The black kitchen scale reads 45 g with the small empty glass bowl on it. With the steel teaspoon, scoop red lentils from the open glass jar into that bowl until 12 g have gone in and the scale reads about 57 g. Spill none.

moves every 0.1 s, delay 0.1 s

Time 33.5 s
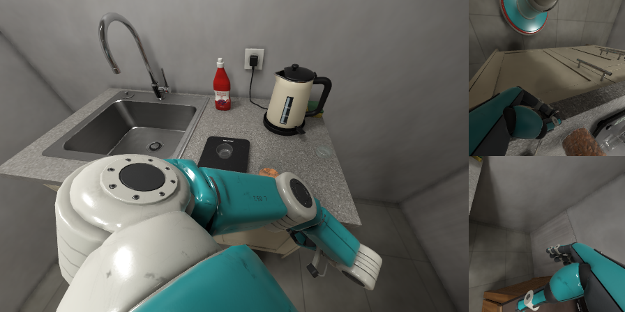C550 R594536234500600501585500552063t510492581i514569582m503570583r492570580l481569568e571533182 L531616282433500574497400498003t510478582i511466583m503464582r491467581l482468572e517569277 E554549

Lt500505500i502491499r501492499l500487500
Lm500496500r500495500l500492500
Ll500496500
Li502500500
hold
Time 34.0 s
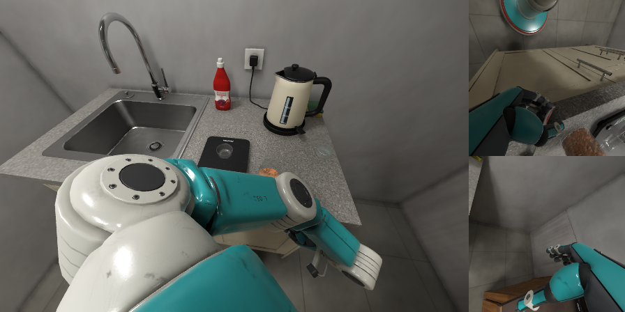C550 R594536234500600501585500552063t510492581i514569582m503570583r492570580l481569568e571533182 L531616282433500574497400498019t510484582i513455583m503455582r492455580l482453572e517569277 E554549

Li501500500
hold
hold
E494501
E477504
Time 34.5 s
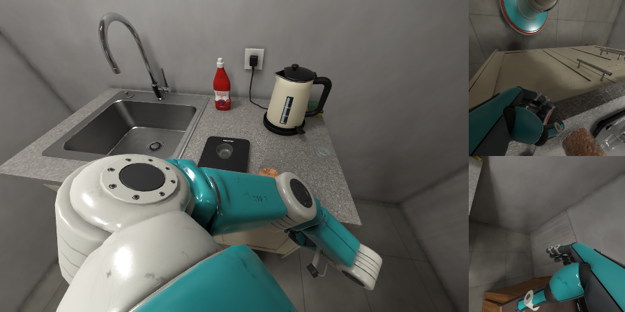C550 R594536234500600501585500553063t510492581i514569582m503570583r492570580l481569568e571533183 L531616282432500574497400498019t510484582i514455583m503455582r492455580l482453572e517569277 E553549

E452508
E422513
E395518
E371522
E353524
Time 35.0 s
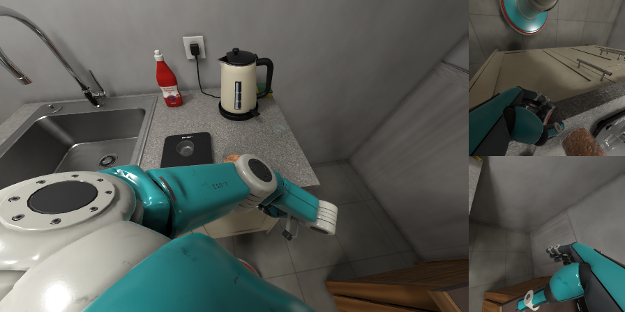C553 R586535269500600500561500580063t510492581i514569582m503570583r492570580l481569568e583531213 L510615291410500545498400497019t510484582i514455583m503455582r492455580l482453572e499568281 E532553

E342526
E338527
E342527
E353525
E371521
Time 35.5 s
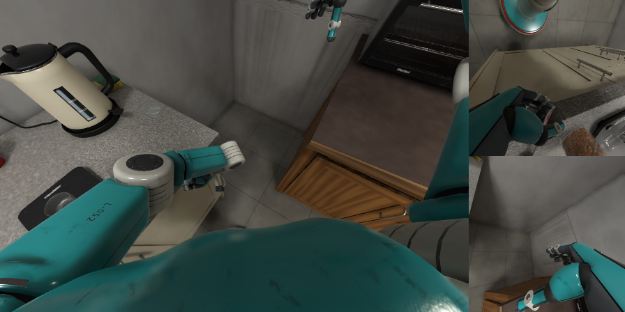C562 R524532325499600500479500598063t510492581i514569582m503570583r492570580l481569568e565529286 L458612281408500461501400497019t510484582i514455583m503455582r492455580l482453572e458565266 E483561

E395517
E423513
E454508
hold
hold
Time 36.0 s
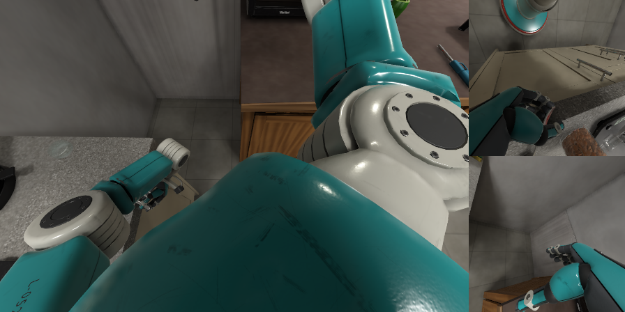C566 R478531328499600500436500576063t510492581i514569582m503570583r492570580l481569568e532527312 L439611258437500422503400498019t510484582i514455583m503455582r492455580l482453572e447563245 E455566

hold
hold
hold
hold
L501499499503497499500
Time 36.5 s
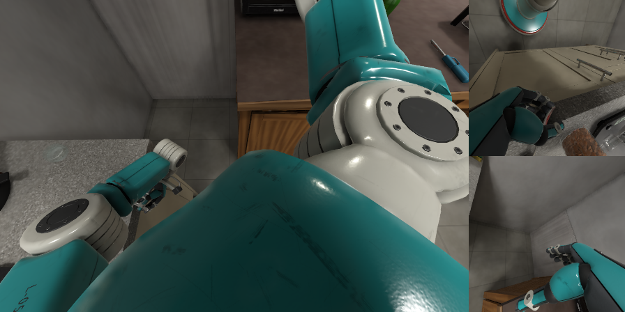C567 R476530328499600500434500575063t510492581i514569582m503570583r492570580l481569568e531527313 L439610258438500421503400498019t510484582i514455583m503455582r492455580l482453572e447563244 E454566

L501499500505493497500e499502498
L500499501506491496500
L500498501506491496500
L501498501506491497500
L501499500506491497500
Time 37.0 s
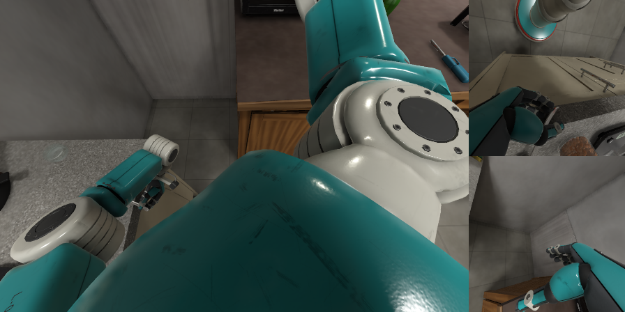C567 R476531328499600500434500575063t510492581i514569582m503570583r492570580l481569568e531527313 L440611259451512414498401488019t510484582i514455583m503455582r492455580l482453572e444563243 E454566

L500499499
hold
hold
Lt500496500i500504500m500504500r500505500l500505500
hold
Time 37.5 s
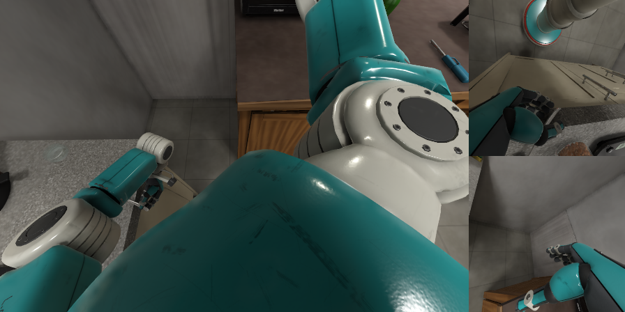C567 R476531328499600500434500575063t510492581i514569582m503570583r492570580l481569568e531527313 L440611259455515412497401485018t510483582i514455583m503455582r492455580l482454572e444563243 E454566

Lt500496500i500504500m500504500r500505500l500505500
Lt500496500i500505500m499504500r500505500l500506500
Lm499504500r500505500l500506500
Lt500497500i500505500m500504500r500505500l500506500
Lt500496500i500505500m500504500r500506500l501505500
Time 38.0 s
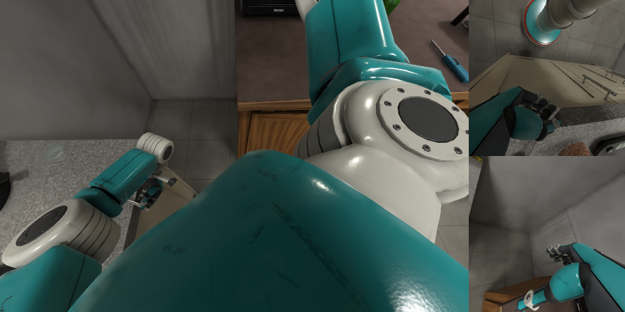C567 R476531328499600500434500575063t510492581i514569582m503570583r492570580l481569568e531527313 L440611259455515412497401485006t510478582i514462583m502461582r492463580l481462573e444563243 E454566

Lt500496500i500505500m500504500r500504500
Lt500496500i500504499m500504500
Lt500498499i500502499m501500500r500504499l500503499
Lt501493497i500504498m500500499
Lt501487494i499506497m500501498r501503499
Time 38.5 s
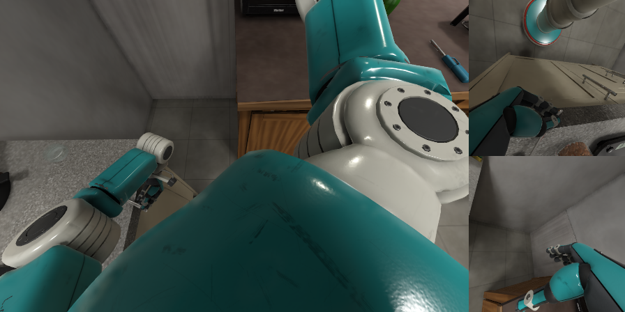C567 R476531328499600500434500575063t510492581i514569582m503570583r492570580l481569568e531527313 L440611259455515412497401485001t510476582i514466583m503465583r491468581l482467572e444563243 E454566

Lt502485494i499507497m500503498r501503499l500501500
Lt501487495
Lm500502499
Lr501504498
Li499508496
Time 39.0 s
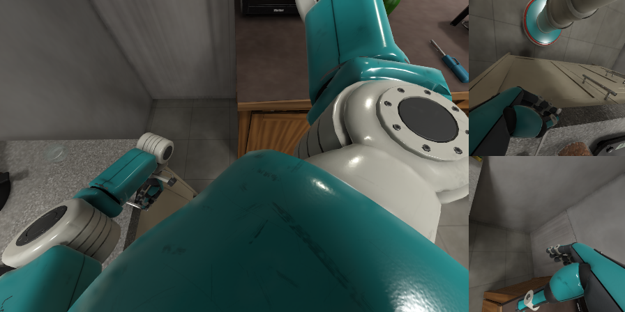C567 R476531328499600500434500575063t510492581i514569582m503570583r492570580l481569568e531527313 L440611259455515412497401485000t510474581i514465583m503465582r491468581l482469572e444563243 E454566

hold
hold
hold
hold
hold
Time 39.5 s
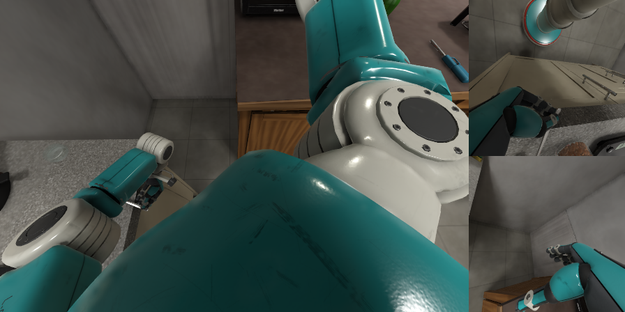C567 R476531328499600500434500575063t510492581i514569582m503570583r492570580l481569568e531527313 L440611259455515412497401485000t510474581i512465582m502465581r491469580l482469572e444563243 E454566

hold
hold
hold
E506499
E523496
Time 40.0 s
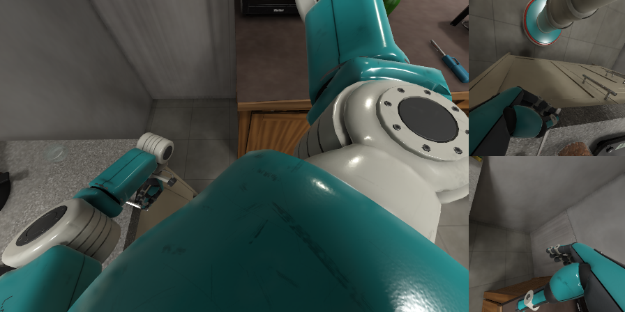C567 R476531328499600500434500575063t510492581i514569582m503570583r492570580l481569568e531527313 L440611259455515412497401485000t510474581i512465582m502465581r491469580l482469572e444563243 E454566

E549492
E578487
E605482
L500499498 E629478
Lt500489495i501509497r501502499 E647475
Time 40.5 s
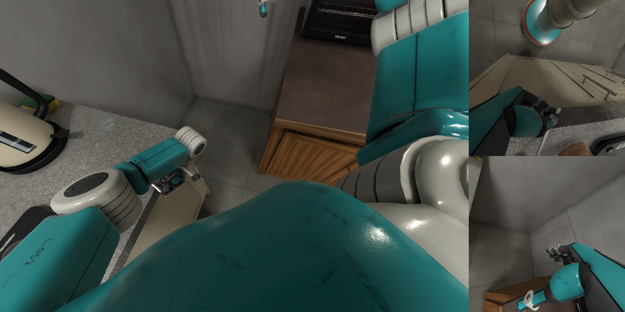C563 R512532328499600500466500594063t510492581i514569582m503570583r492570580l481569568e558528294 L453612277426515434491401487000t510474581i512465582m502465581r491469580l482469572e451564260 E475562

E658474
L499499498500500499500 E662473
E658474
Li499507497 E647476
E629478
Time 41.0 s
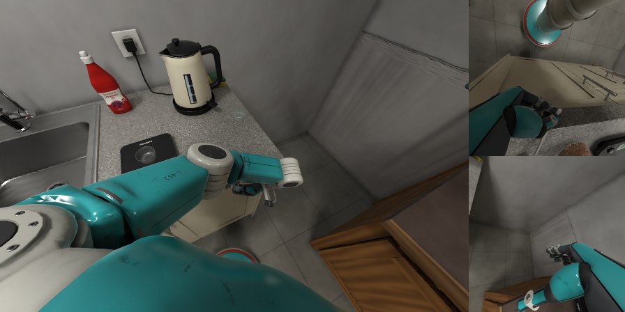C555 R580534281500600500550500587063t510492581i514569582m503570583r492570580l481569568e584531224 L504615293402516513484401499000t510474581i514466583m502465581r492469581l482469572e489567284 E525554

E605482
E577487
E546493
hold
hold
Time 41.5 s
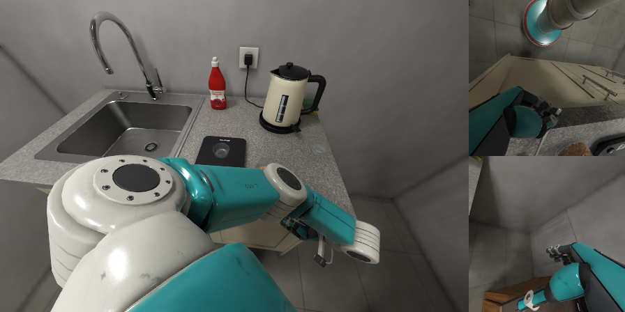C550 R594536235500600501584500554063t510492581i514569582m503570583r492570580l481569568e571533184 L532616281420516557485401506000t510474581i513466583m502465581r492469581l482469572e515569280 E553549

hold
hold
hold
hold
L498491500
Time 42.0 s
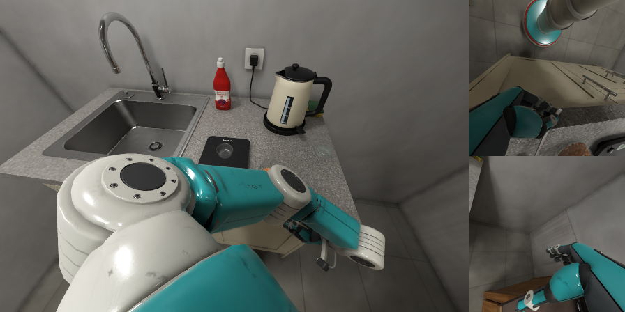C550 R594536234500600501585500552063t510492581i514569582m503570583r492570580l481569568e571533182 L533616281421516559485401507000t510474581i513466583m502465581r492469581l482469572e516569280 E554549

L498484500e503490509
L498483500e504487510
L498484500e504487508
L498486501502505501500e505488504
L500488502503511503500
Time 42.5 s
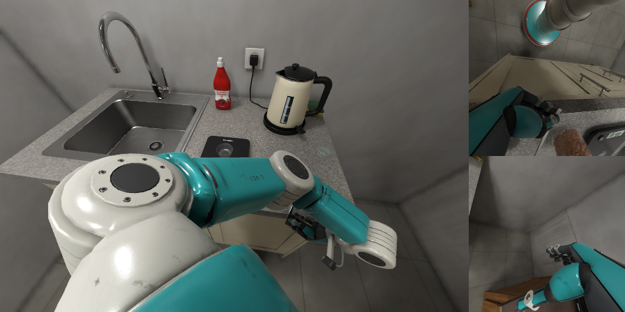C550 R594536234500600501585500552063t510492581i514569582m503570583r492570580l481569568e571533182 L533608281422515561486401506000t510474581i513466583m502465581r492469581l482469572e517563285 E554549

L504489505503514504500
L507489509503515505500
L510490513503516505500
L513492516503516504500e504497495
L515493519504516504500e503501494
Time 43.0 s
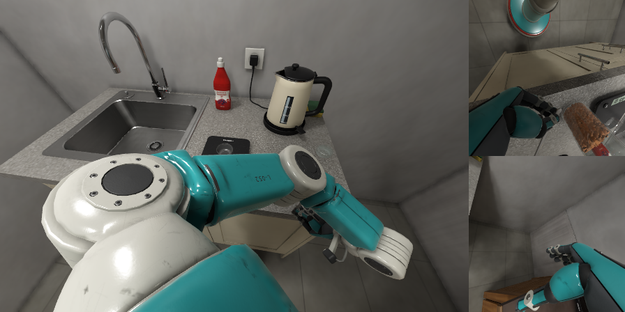C550 R594536234500600501585500552063t510492581i514569582m503570583r492570580l481569568e571533182 L538603286439506579495400503000t510474581i513466583m502465581r492469581l482469572e520560284 E554549

L515494519504515504500e503502493
L509496512502509503500
L502498504t501490496
L499499500500501500500
L498500500
